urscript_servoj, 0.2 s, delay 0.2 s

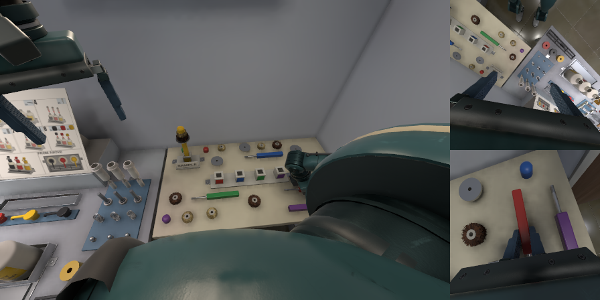R joints -17 71 -23 107 39 -86 -29, 216 -513 18, -25 -46 -86, -88 48 0, 20. L joints 118 22 -91 94 -63 98 -107, 414 49 448, 0 0 -100, 0 100 0, 110. Torso joints 494. Base. Head -31 47. Camera 97 -41 621, 58 -35 -73, -52 -85 0
servoj([-0.3037, 1.2329, -0.3965, 1.8603, 0.6804, -1.5044, -0.5059]) # right
rq_move(210) # right
servoj([2.0641, 0.3864, -1.5924, 1.6327, -1.1019, 1.7028, -1.8686]) # left
rq_move(0) # left
set_torso([0.494])
set_base([0.000, 0.000, 0.0000])
set_head([-0.5473, 0.8220])

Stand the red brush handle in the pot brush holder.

servoj([-0.3185, 1.2604, -0.3814, 1.8854, 0.7022, -1.5089, -0.4945]) # right
rq_move(255) # right
set_base([0.000, 0.000, -0.0001])
